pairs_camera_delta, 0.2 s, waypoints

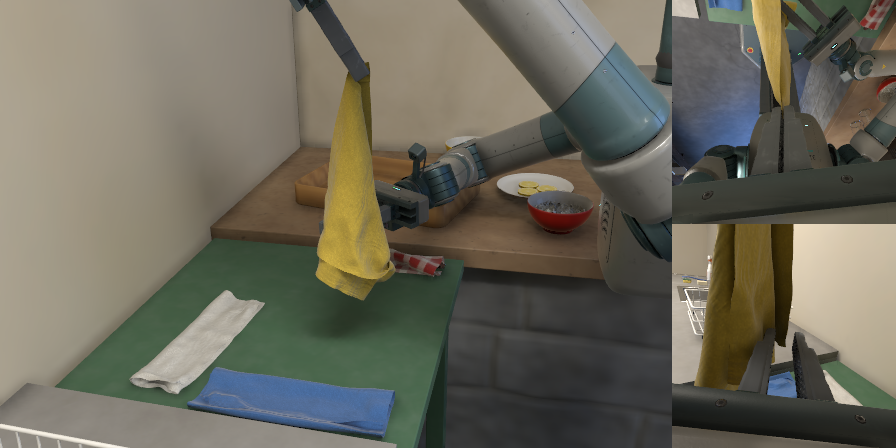R -5 9 1129, -75 32 -58, -66 -27 70, 22. L 33 -225 1000, 54 78 32, 2 -39 92, 2. Base. Camera 694, -4 -92 -39

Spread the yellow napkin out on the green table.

R: position x=+0 y=+0 z=+0 | L: position x=+0 y=+0 z=+1 rotation rx=-0.1 ry=+0.2 rz=+0.0 grip=-2 | base forward=+0 left=+0 turn_left=+0.0
